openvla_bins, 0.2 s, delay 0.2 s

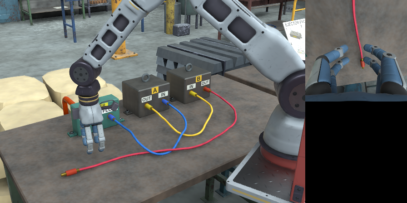R -190 138 1111, 1 91 41, 37 37 -85, 37, tips 18 -27 146, 18 26 146, -18 27 146, -18 -27 146. Camera 1490, -1 -91 -40

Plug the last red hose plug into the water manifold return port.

118 140 124 128 123 126 75 128 128 128 128 128 128 128 128 128 128 128 128
